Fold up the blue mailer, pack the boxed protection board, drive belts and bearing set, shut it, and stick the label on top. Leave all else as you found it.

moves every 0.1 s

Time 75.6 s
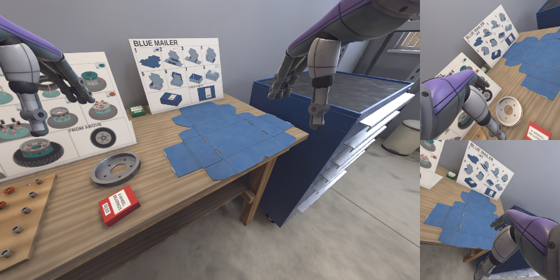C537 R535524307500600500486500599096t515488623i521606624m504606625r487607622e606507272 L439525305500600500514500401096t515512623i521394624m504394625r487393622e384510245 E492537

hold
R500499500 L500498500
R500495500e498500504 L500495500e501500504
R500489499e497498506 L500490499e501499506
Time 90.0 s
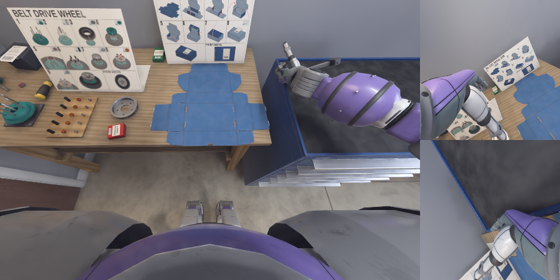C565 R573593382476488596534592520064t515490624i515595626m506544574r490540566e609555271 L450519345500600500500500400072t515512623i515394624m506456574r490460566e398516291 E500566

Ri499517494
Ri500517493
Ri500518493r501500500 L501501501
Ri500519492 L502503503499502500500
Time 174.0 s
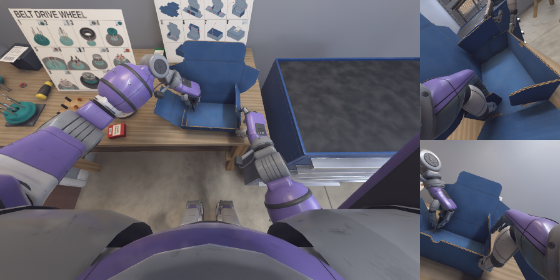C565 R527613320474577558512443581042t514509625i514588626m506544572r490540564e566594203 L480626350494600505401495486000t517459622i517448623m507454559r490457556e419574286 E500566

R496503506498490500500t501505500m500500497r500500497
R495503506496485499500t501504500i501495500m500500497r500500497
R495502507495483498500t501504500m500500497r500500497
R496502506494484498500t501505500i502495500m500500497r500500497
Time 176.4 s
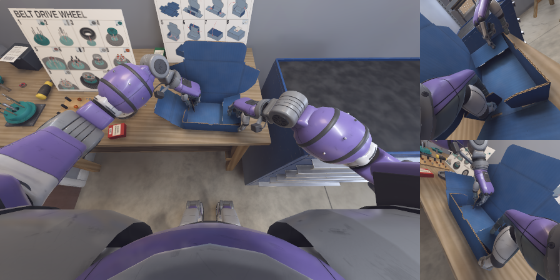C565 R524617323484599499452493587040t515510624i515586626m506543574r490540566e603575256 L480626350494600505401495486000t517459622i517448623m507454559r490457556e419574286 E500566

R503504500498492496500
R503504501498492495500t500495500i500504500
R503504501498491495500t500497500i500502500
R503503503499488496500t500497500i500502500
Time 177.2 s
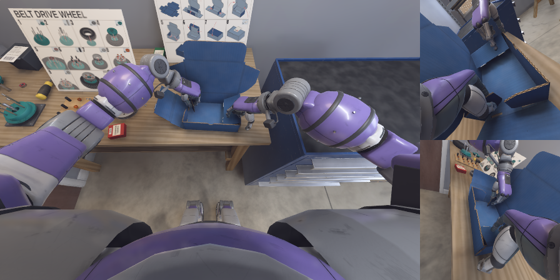C565 R528618323498600496421501561050t515504624i515594625m506543574r490540566e605569263 L480626350494600505401495486000t517459622i517448623m507454559r490457556e419574286 E500566

R502502506501485497500t500507500i500492501m500500498r500500498
R501502507501487498500t500508500i500491501m500500497r500500497
R500503507501487498500t500505500m500500497r500500497
R500503507501488499500t500505500i500491500m500500497r500500497
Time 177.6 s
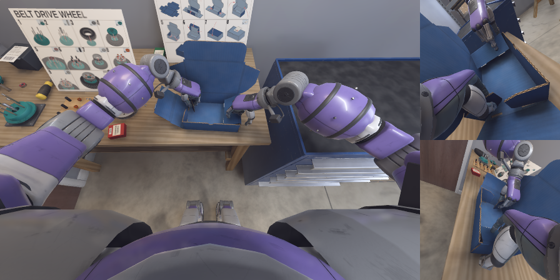C565 R528619325501600498411502545040t515511624i515590626m506543571r490540564e604568267 L480626350494600505401495486000t517459622i517448623m507454559r490457556e419574286 E500566

R500503508501488499500t500503500i500493500m500500497r500500497
R500503509501489499500t500504500i500493500m500500497r500500497
R499502510501490500500m500500497r500500497
R498503510501491502500t500503500i500494500m500500497r500501498
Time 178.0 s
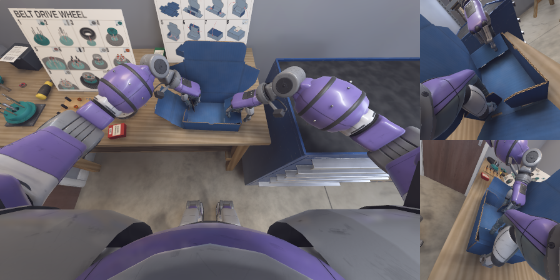C565 R528619329501600500404501527032t515516624i515583626m506544567r490540559e601567271 L480626350494600505401495486000t517459622i517447623m507454559r490457556e419574286 E500566

R498503511501491503500t500504500i500494500m500501498
R498503512500492503500t500505500i500494500r500501499
R498503512500492503500t500505499i500494499r500501499
R499504509501495502500t500505499i500494499
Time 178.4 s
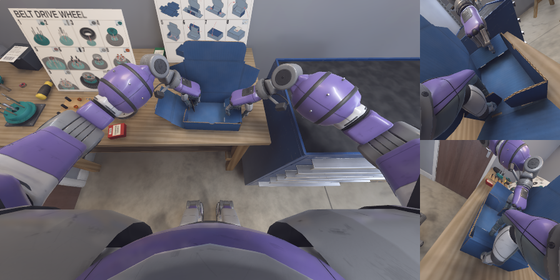C565 R527620333496600501401496515025t515521624i516577625m506544566r490542558e598568274 L480626350494600505401495486000t517459622i517447623m507454559r490457556e419574286 E500566

R500504505500498501500t500504499i500495499
R502504503500499500500t500506500i500495500
R503505502m500500499
R503505501t500506500i500494500
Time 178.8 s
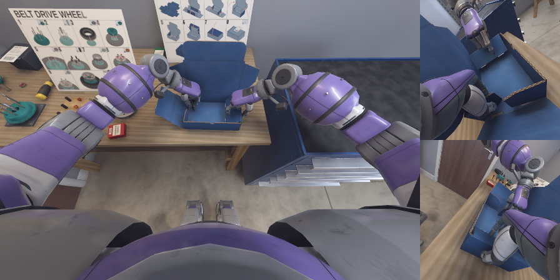C565 R527622334495600501401495513022t515523624i516575625m506544565r490542558e597569275 L480626350494600505401495486000t517459622i517447623m507454559r490457556e419574286 E500566

R504504501t500506499i500493499
Ri500492499
hold
Ri501492499
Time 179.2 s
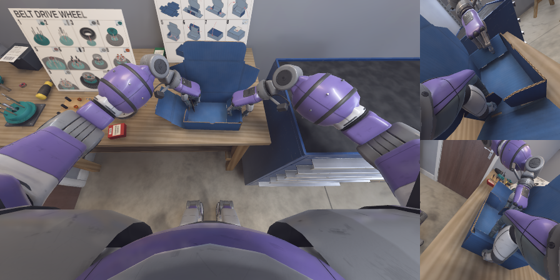C565 R528622333495600501401495513018t515526624i515574625m506544565r490542558e598569274 L480626350494600505401495486000t517459622i517448623m507454559r490457556e419574286 E500566

Rt501503499
hold
Rt500504500
R502501504500499499500m500500502r500500501 L497508500500500499500
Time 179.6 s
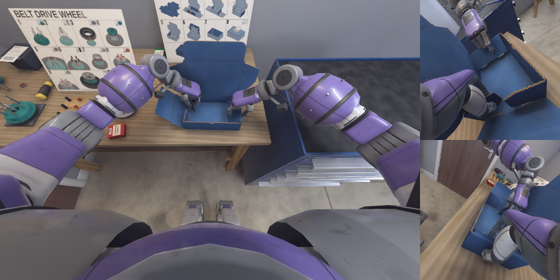C565 R528622333496600501401495514017t515527623i516573625m506544565r490542558e598569274 L480626350494600505401495486000t517459622i517447623m507454559r490457556e419574286 E500566

R505501507499497498500i500493499m500499503r500499503 L496506499502500498500
R504501506499497499500i500492499m500499504 L496505499502500498500
Rr500499503
R503501500501500505500t501503499i501492499m500500502 L498503500502500499500
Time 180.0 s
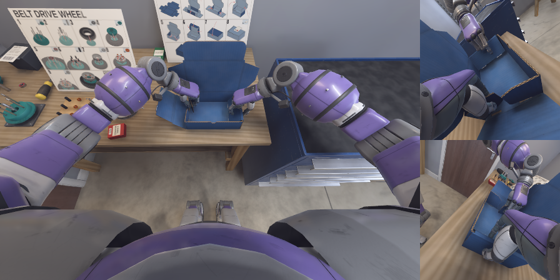C565 R530622335497600500401497510014t515528624i515572625m506543569r490541561e597568276 L479626349496599509401497486000t518460623i517448623m507454560r490457556e417574284 E500566

R505501500501500511500t500504499 L497501499505501498500
R506501500501500514500i501492499 L495500499506504498500
R506500500502500515500 L493501499505506498500
R504500499501500510500t501505499i501492498e504503492 L492501498504507499500
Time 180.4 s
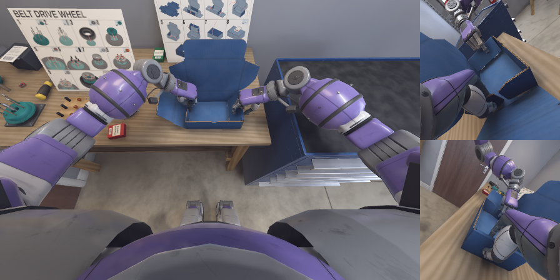C565 R531621335476597503403476510012t515530623i515570625m506543569r490541562e599571270 L477625349499598518400500493000t518460623i517448623m506454561r490457556e414575281 E500566

R502501500500500504500t501506499i501490498e503500498 L492502498504508500500
R500501500500500501500t501508499i501490498r500500499 L495502499503505500500
Rt501509498i501489498m500500499
Rt501511497i501488497
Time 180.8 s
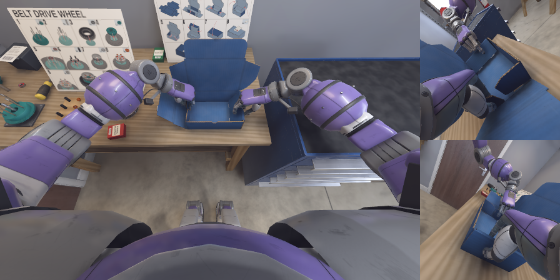C565 R531621335474597503404474510010t515530624i516567625m507543569r490541561e600570270 L475625348499598521400499499000t517460623i517448623m507454561r490457556e412574280 E500566

Rt502513497i502487497
Rt502513496i502486496m500500499r500501499
Rt502514496i502486496
Rt501514496i501486496
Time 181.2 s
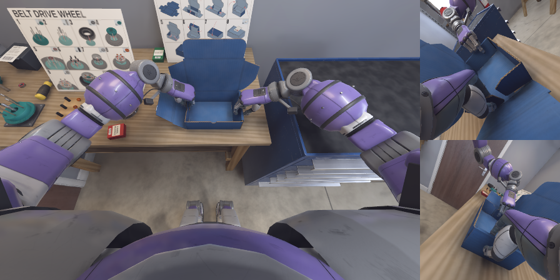C565 R531621334475597503404474510004t516534623i516563624m507543568r490542560e600570270 L475625348499598521400499499000t517460623i517448623m507454561r490457556e412574280 E500566

R499501499t501514496i501486496m500501499r500500499
Rt502516495i502485495
Rt502518494i503483494m500501499r500500499
R499500500t502519493i503481493m500500499
Rt502520493i503480493r500500499
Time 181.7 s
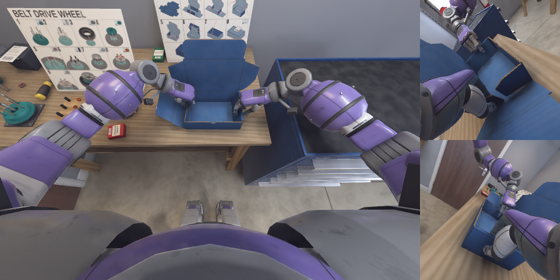C565 R531621334474597503404474510004t516535623i516563625m507544566r490542559e600570269 L475625348499598521400499499000t517460623i517448623m507454561r490457556e412574280 E500566

R498500500500500498500t502520492i503479492m500500498r500501498
R496499501499500493500t502517494i502483494
R493498501499500489500t500510497i500490497r500500499
R491497501499500488500t500502500i500498500m500500501r500499501
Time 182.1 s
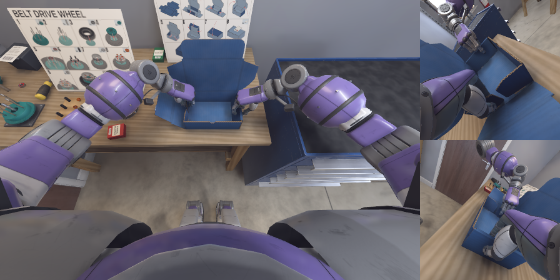C565 R530621334484599502402483510004t516534624i516562625m507544565r490542557e599569272 L475625348499598521400499499000t517460623i517448623m507454561r490457556e412574280 E500566

R492499501499500488500t500501500i501501500
R495502501499500490500t500501499i500502500
R497504500499500491500t500504499i500499500
R498505500499500490500t500504499i500499500
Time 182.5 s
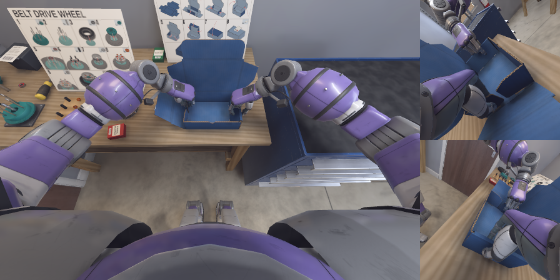C565 R528621335499600500401499510010t515529625i516564625m507544566r490541558e597567277 L475625348499598521400500499000t517460623i517448623m507454561r490457556e412574280 E500566

R499505500499500492500t500504499i500501500 Lt503474487i504521489
R500503501499500496500t501504498
Rt501505498i501500500
R500502500
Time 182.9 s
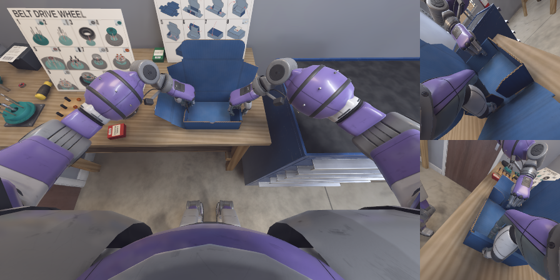C565 R529622335507600499401507510010t516530624i516566625m507544566r490541558e595567279 L475625348499598521400499499000t517460623i517448623m507454561r490457556e412574280 E500566

Rt500505498
Rt500506499i499495499m500499508r500499507
R502501499t501515496i500485496m500499505r500499505
R503500499t502525491i502476491m500500501r500500501
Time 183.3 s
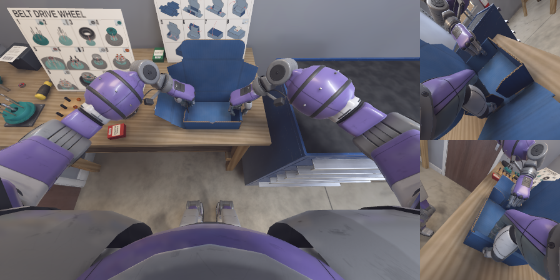C565 R529622334507600499401507510006t515532623i516563625m507544571r490540563e596567279 L475625348499598521400499499000t517460623i517448623m507454561r490457556e412574280 E500566

Rt503529488i504473488m500500497r500500497
R502500499500500502500t504530488i505473488r500500497
R504500499501500508500m500500497r500500497
R505500499501500513500t503528488i503473488m500500497
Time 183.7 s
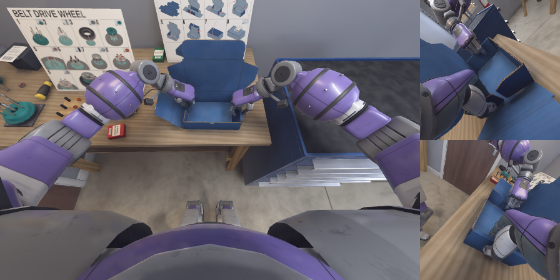C565 R530622334499600500401499510003t516535623i517563625m507544567r490541559e597567276 L475625348499598521400499499000t517460623i517448623m507454561r490457556e412574280 E500566

R506499500502500515500m500500497r500501497
R505499501502500515500
R504499500501500515500t502524489i504470486m500501498
R504499500501500513500r500501499
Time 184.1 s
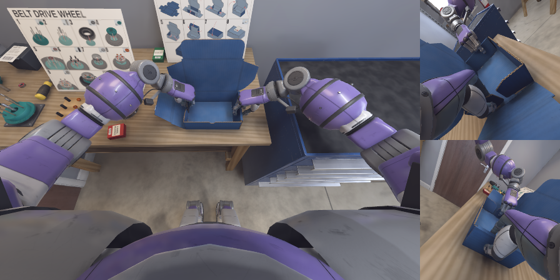C565 R531621334476597502403476510001t515538622i517564625m507544564r490542557e600570270 L475625348499598521400500499000t517460623i517448623m507454561r490457556e412574280 E500566

R502500500501500507500
Rt503522491r500501499
hold
hold
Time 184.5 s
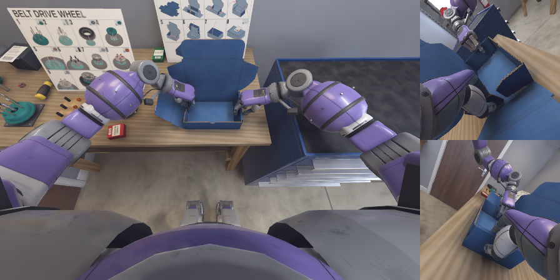C565 R531621334473596503404473510001t516538622i517563625m507545563r490543556e600571269 L475625348499598521400500499000t517460623i517448623m507454561r490457556e412574280 E500566

hold
hold
hold
R500499500
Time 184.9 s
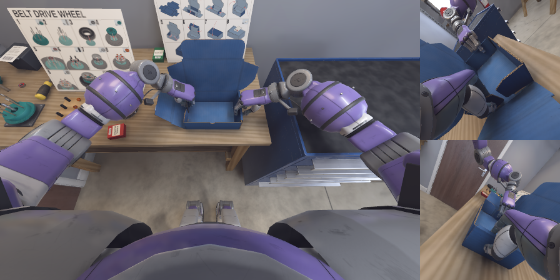C565 R531621334473596503404473510000t516538622i517562625m507545563r490543556e600571269 L475625348499598521400500499000t517460623i517448623m507454561r490457556e412574280 E500566

hold
hold
hold
R501499500500500504500
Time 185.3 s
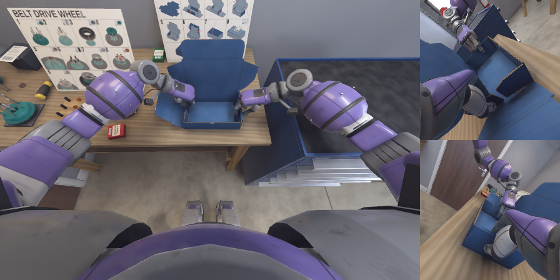C565 R531621334473596503404473510000t516538622i517562625m507545563r490543556e600571269 L475625348499598521400500499000t517460623i517448623m507454561r490457556e412574280 E500566

R502499501500500506500
R502500500500500505500
R501500500
hold
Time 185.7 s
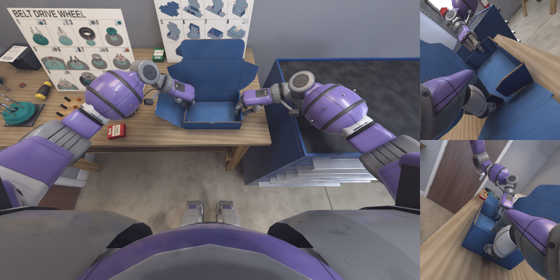C565 R531621334468595503406468510000t516538622i517561625m507545564r490543556e599572268 L475625348499598521400500499000t517460623i517448623m507454561r490457556e412574280 E500566

hold
hold
R498501500499500494500t502517493i503477490m500500499 Lt503478490i503517491
R497502500499499487500t502514494i502480491e501489512 Lt503482492i503514493
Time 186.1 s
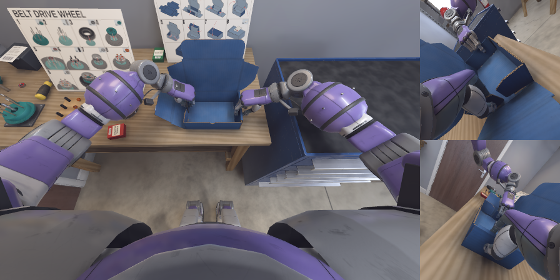C565 R531621334474597503404474510000t517538622i520561625m507545563r490543556e599571269 L475625348499598521400500499000t517460623i518448623m507454561r490457556e412574280 E500566

R497502501499499485500t501512496i500483493 Lt503484493i502512494
R497503501498499485500t499511496i499484493 Lt502485494i500511495
R498506500499499490500t501511496i502487495 Lt501486494
R499511500500500495500 Lt502487495i500509496
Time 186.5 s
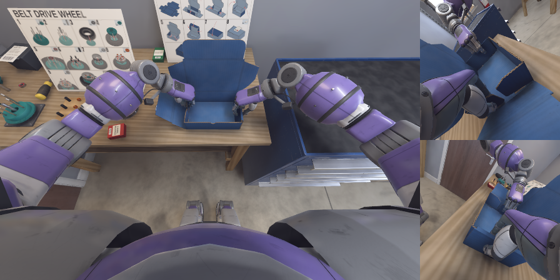C565 R531622335491600501401491509002t516536623i517560624m507545562r490543556e599567274 L475625349499598521400500499000t518460623i518448623m507454561r490457556e412574280 E500566

R500515500499500497500t501511496i501489496
R501518499499499497500i501490497 Lt502488495i500508496
R501518499i501491497 L500502500i500508497
Li501507497
